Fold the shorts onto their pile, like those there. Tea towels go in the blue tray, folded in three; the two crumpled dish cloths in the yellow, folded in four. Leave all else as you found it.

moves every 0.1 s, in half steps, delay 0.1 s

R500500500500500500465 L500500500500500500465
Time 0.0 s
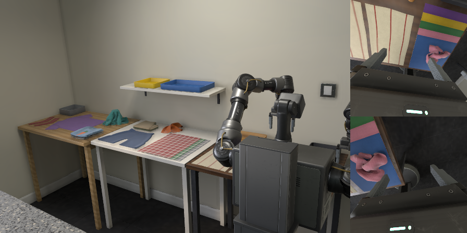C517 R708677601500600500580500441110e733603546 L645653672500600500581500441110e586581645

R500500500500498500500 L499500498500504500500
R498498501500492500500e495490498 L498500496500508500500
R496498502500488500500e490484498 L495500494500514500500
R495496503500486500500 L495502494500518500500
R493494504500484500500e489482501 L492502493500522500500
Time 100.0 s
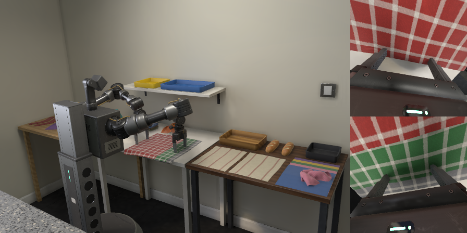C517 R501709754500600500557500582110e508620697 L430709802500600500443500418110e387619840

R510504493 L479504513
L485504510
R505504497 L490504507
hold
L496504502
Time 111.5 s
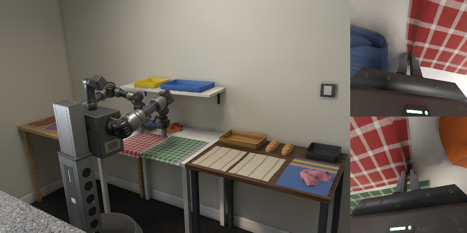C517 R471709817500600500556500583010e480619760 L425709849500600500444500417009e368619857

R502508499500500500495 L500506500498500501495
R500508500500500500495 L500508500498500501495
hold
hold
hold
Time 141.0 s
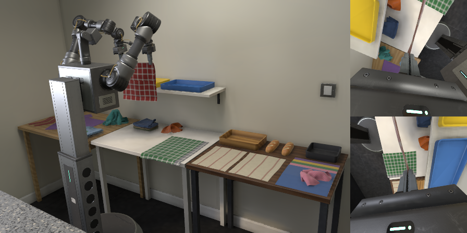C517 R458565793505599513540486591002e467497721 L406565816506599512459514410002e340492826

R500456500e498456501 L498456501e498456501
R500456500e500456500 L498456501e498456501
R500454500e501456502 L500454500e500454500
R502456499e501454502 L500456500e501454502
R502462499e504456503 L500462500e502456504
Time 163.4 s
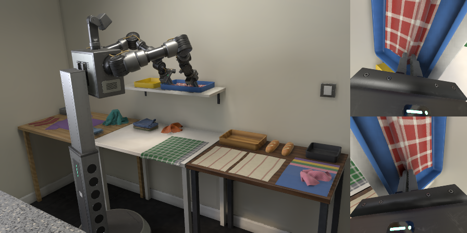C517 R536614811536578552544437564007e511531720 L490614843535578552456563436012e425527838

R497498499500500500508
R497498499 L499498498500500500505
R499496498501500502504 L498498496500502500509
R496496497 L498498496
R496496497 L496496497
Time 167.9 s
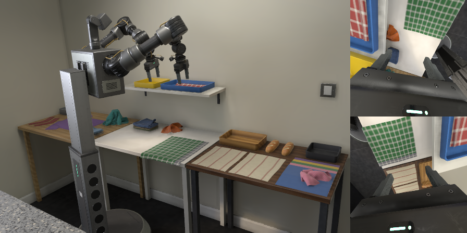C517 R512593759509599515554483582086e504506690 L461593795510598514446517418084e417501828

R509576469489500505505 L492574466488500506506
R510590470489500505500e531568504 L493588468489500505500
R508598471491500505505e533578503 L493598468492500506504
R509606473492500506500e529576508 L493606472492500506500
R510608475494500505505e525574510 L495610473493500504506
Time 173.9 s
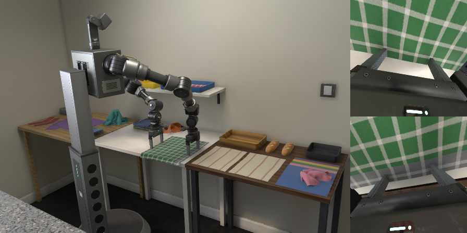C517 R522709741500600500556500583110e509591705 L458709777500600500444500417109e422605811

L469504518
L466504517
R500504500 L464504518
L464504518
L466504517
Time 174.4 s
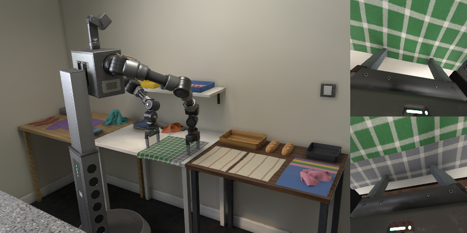C517 R522709741500600500556500583110e509591705 L451709780500600500444500417109e419606820

R500502500 L466504517
L467504519
R500504500 L467504519
L465504520
L463504521
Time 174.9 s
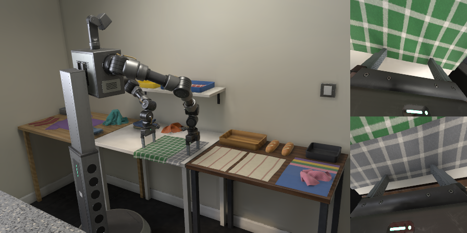C517 R522709741500600500556500583110e509591705 L444709784501600500444500417109e415607828

L462504522
L462504522
L463504521
R500502500 L463504521
L463504521
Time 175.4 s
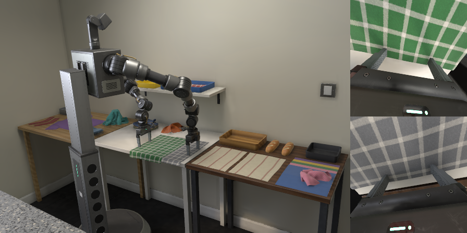C517 R522709741500600500556500583110e509591705 L435709788501600500444500417109e411608836

R500504500 L465504520
L467504519
L471504517
L472504516
L478504514
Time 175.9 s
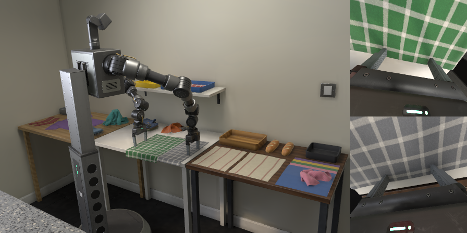C517 R522709741500600500556500583110e509591705 L427709793501600500444500417109e406609842

L481504512
L487504509
L492504506
hold
hold
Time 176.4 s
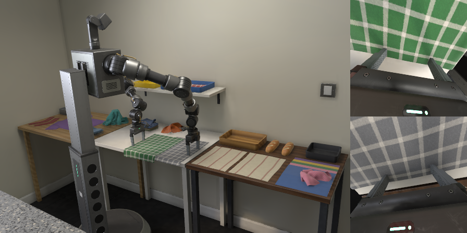C517 R522709741500600500556500583110e509591705 L424709795500600500444500417109e404610845

L497504504
R500502500 L494504505
L488504508
R500504500 L482504513
L477504516
L473504518
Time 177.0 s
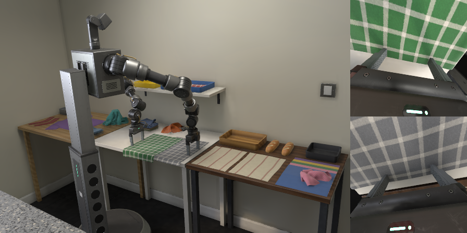C517 R522709741500600500556500583110e509591705 L421709796500600500444500417109e402610847

L471504522
L467504523
R500502500 L467504523
L467504523
R500504500 L469504523
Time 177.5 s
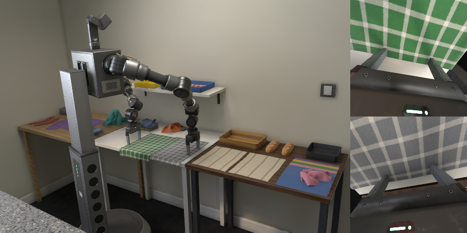C517 R522709741500600500556500583110e509591705 L414709801500600500444500417109e397610852

L471504522
L472504521
L477504516
R500502500500500500500 L482504513
L488504508
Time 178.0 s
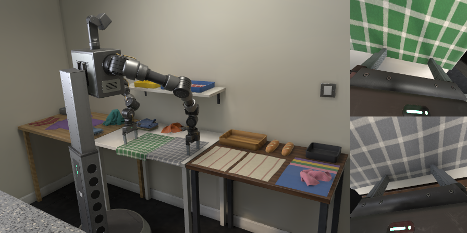C517 R522709741500600500556500583110e509591705 L408709805500600500444500417109e392610858

L494504505501500502500
hold
hold
R498494501 L496496502
R496484500500498500500 L496488500
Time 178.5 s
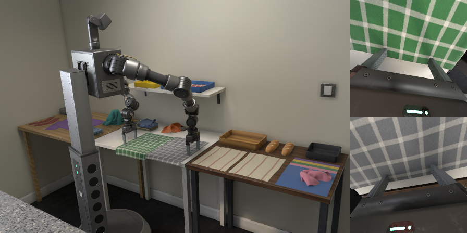C517 R522709741500600500556500583110e509591705 L407709805500600500444500417109e391610858

R496476500 L497482499
R491474500499500498493 L498480496500500500494
R483476502 L497484495
R472480507500500500492 L496488493500500500487
R455486514 L495492491
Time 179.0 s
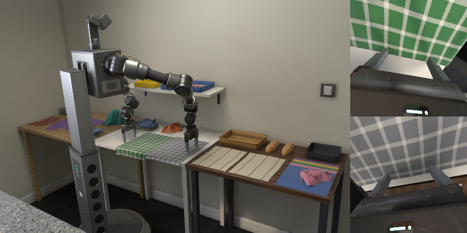C517 R520704741501600500556500583097e511587703 L407705805500600500444500417097e391608859

R437488518500500500493 L495494489500500500493
R421488522500500500500 L495494487
R412488525500500500494 L495494485500500500494
R403488529e495506525 L495496485
R399490531500500500493e493510535 L495496485500500500493
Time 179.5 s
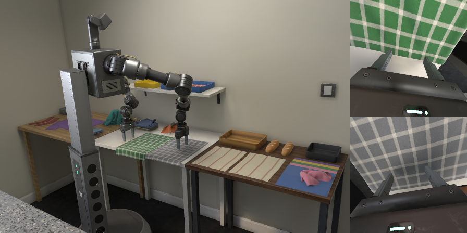C517 R502701746501600500556500583084e511587703 L405704802500600500444500417083e393609858

R399492531e489514541 L493498486
R401496530501500502493 L493498486500500500493
R406496527 L495498485
R413498524500500500494 L495498485500500500494
R417502522 L495500485
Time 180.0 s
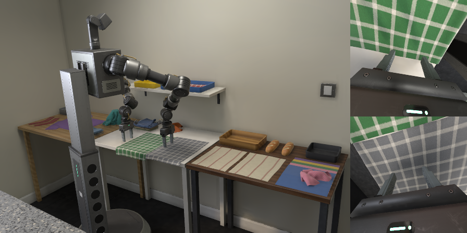C517 R478699753500600500556499583064e508591712 L404703798500600500444500417064e394610855

R417504522500500500494 L495502485500500500494
R417508522 L495502485
R416512520498500501494e465530556 L494502483500500500494
R424516518 L495504485
R430516517500500500494 L495504487500500500494
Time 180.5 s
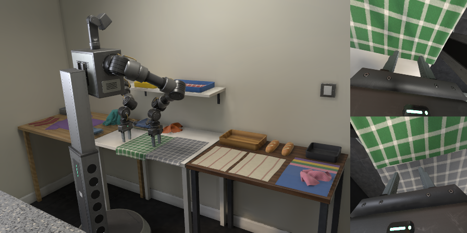C517 R458701758500600500556500583052e501598724 L403703794500600500444500417051e395612852

R448518513 L495506491
R464518509 L496506493
R484518504 L498510496
R494518501 L501512497
R500518500 L500514500
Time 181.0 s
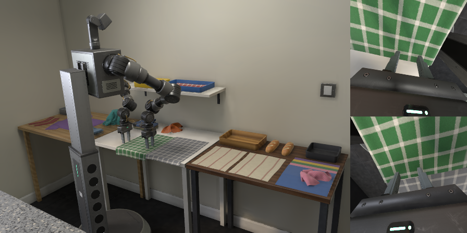C517 R448705761501600500556500583046e493605731 L402705793500600500444500417045e395614850

R500514500 L500514500e501502497
R500508500
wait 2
R499500498
hold
R500502500 L500502500
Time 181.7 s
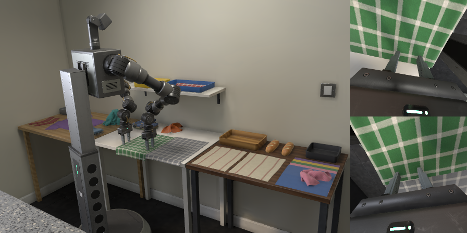C517 R448708761501600500556500583046e493606731 L402707793500600500444500417045e395614850

R500504500 L500504500
R500504500 L500506500
R500504500
R500504500 L499504498
R500506500 L500506500
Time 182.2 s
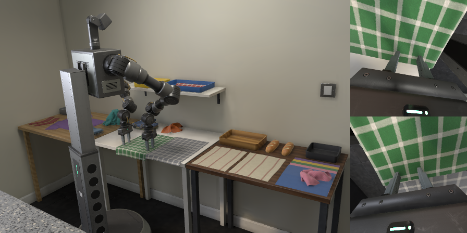C517 R449709761501600500556500583046e492607730 L402708793500600500444500417045e394615850

R500506500 L500506500
R500506500 L498506501
R500506500
L498506501
R500506500500500500490 L500506500500500500490
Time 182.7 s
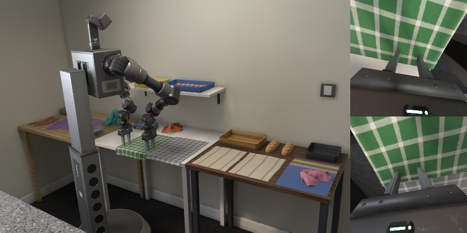C517 R449709761501600500556500583046e492607730 L402709792500600500444500417045e394615850

R500504500500500500490 L500506500500500500490
R500504500500500500490 L500504500500500500490
hold
hold
hold
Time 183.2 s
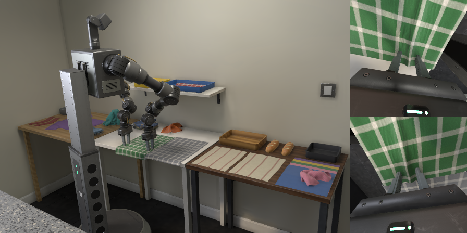C517 R448709761501600500556500583036e492607730 L402709792500600500444500417036e394615850

R500504500500500500493 L500504500500500500493
hold
hold
hold
R500504500500500500491 L501504502500500500492
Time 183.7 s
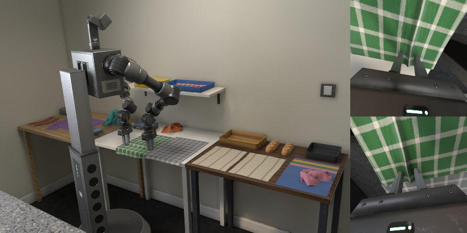C517 R448709761501600500556500583029e492607730 L402709792500600500444500417029e394615850

hold
hold
hold
R501504502501500502492 L499504503500500500490
L498506501500500500490
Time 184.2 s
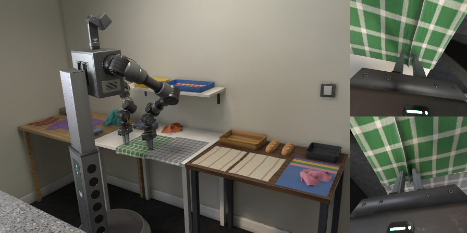C517 R448709761501600500556500583014e492607731 L402709792500600500444500417015e394615850

L500504500
hold
R500506500500500500494 L500504500500500500494
R502504499500500500494 L500506500500500500494
R502504499500500500495
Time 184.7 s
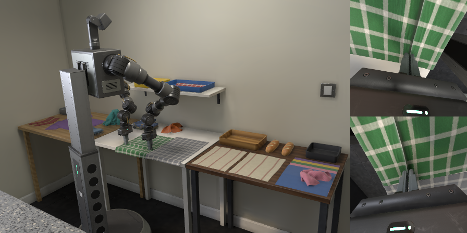C517 R448709761500600500556500583005e492607730 L402709792500600500444500417003e394615850

L501504502
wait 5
R502506499
hold
hold
R502504499 L501506502
hold
hold
L499504503
R502506499
hold
hold
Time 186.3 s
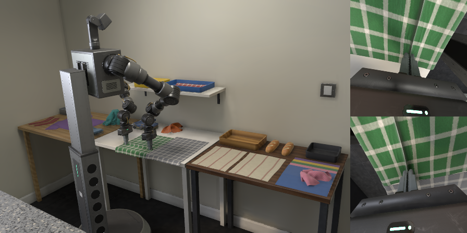C517 R448709761500600500556500583002e492607730 L402709792500600500444500417003e394615850

R502504499
L501506502
hold
hold
R502506499 L501504502
hold
hold
R502504499
L501506502
hold
hold
R502506499 L501504502
hold
hold
R502504499
L501506502
hold
R502506499
L501504502
hold
R502504499
hold
L501506502
hold
R502506499
L501504502
hold
hold
R502504499
L501506502
hold
hold
R502506499 L501504502
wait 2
R503496501 L501494502
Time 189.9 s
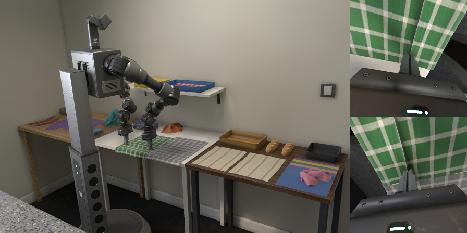C517 R448709761500600500556500583002e492607730 L402709792500600500444500417003e394615850

R503484501 L501482502
R504470503 L502468504
R501458502 L502460504
R501452502 L502454504
R502448504 L501450502e523472506
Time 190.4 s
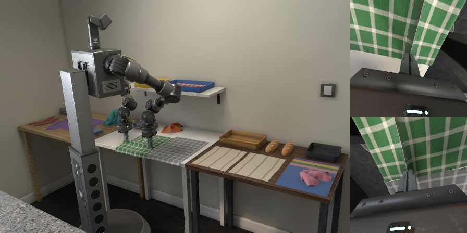C517 R449703761500600500556500583002e494605730 L402703793500600500444500417002e395613851

R502450504499500498500 L504448503e535460507
R504450504 L504450503e544452502
R503452505 L504452504e542450503
R505450506 L503452505e543446505
R504452507 L504452507e542442503
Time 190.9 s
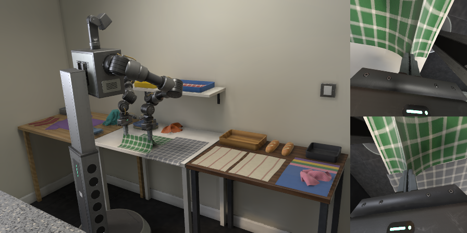C517 R449691762501600500556500583002e497598733 L403691794500600500444500417002e403603852

R506450508 L505450509e538444503
R507450510e514450522 L507450510e526450507
R507450510e513438529 L508450512e528444506
R508450512500500500500e512438528 L509450513e531432504
R508450512e510446520 L508450512e529436508
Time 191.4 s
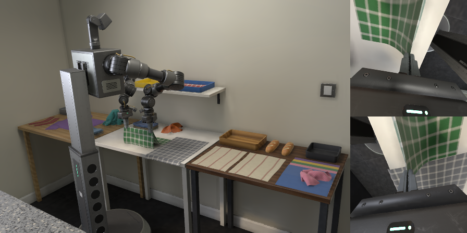C517 R451678765501600500556500583002e500587738 L405678796500600500444500417002e412590853

R508448512e510442520 L507448510e520444508
R507448510e508434525 L509448509e514446511
R508448512e507436519 L510448511e513444512
R508448512e507444510 L511448512e515434508
R511446512 L511446512e519420502
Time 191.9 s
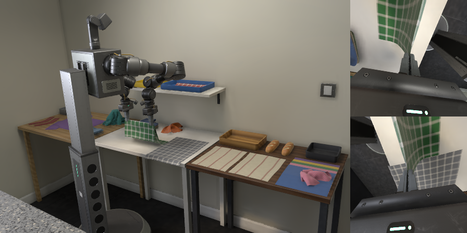C517 R453666768501600500556499583002e502572744 L407665799500600500444500417002e417575854

R512446510 L512446510e514424502
R513446509 L513446509e506432508
R513446509e505436502 L513446509e500438513
R514446511 L513448512
R513446509e500428500 L513448509
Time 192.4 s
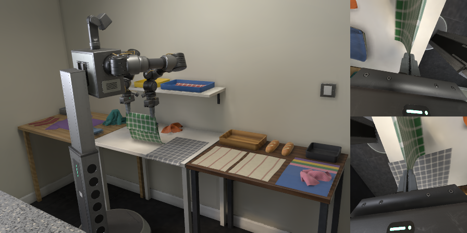C517 R456652770501600500556499583002e504559744 L410652802500600500444500417002e419558855

R513448507 L513448507
R513448504 L514448506
R515450504 L515448504
R518450500 L518450500
R521452496 L521452496
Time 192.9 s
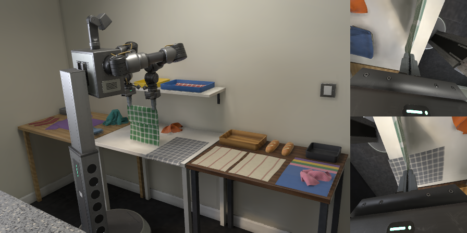C517 R460639772501600500556500583002e504544742 L414639803500600500444500417002e417544857

R523450493502500499500 L524452495
R526452489 L527452491
R529452487 L529452487502500499500
R530454485502502499500 L531454486
R532454484 L533452486503500496500e500448478
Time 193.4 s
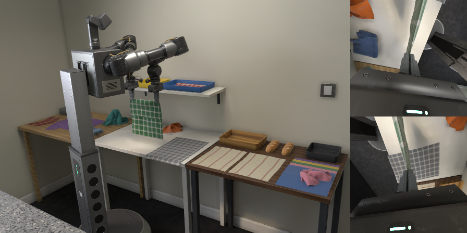C517 R466627770501600501556499583002e507534734 L420627802500600501444501417002e416532855

R533452486504500498500 L533452486e497448477
R533450486 L533452486
R531450486501500497500 L533452486502500499500
R531452486501502497500 L532450488504500498500
R530450489e496458457 L529450492
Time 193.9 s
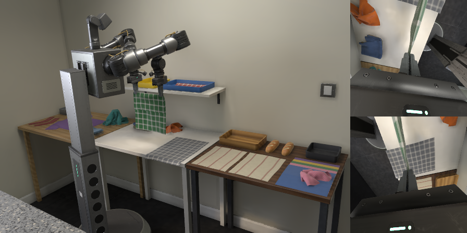C517 R474615766502600503556496583002e509525722 L428615798502600502444503417002e416520850

R528448493504500498500e490448458 L528450493504502498500
R527446495e483438462 L527446495
R523444497503500496500e484446463 L526444498504500498500
R523440497e486454462 L525440501
R524436499504500498500 L525438501503500496500
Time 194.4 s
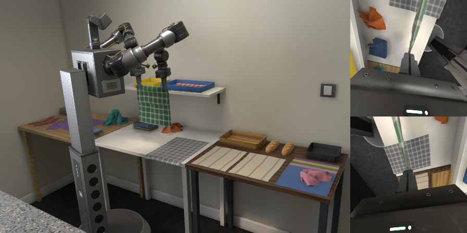C517 R481602764504600505556493582002e506512712 L435602797503600505444506418002e413510846

R527434500504500498500 L527434500503500496500
R527434500504500498500 L527434500504500498500e471442474
R526432503503502496500e471448470 L526432503504500498500e466432468
R524432503504502496500e467444470 L527432504505502497500e467440470
R522432504504500496500e470452472 L525434505504502496500e474454475
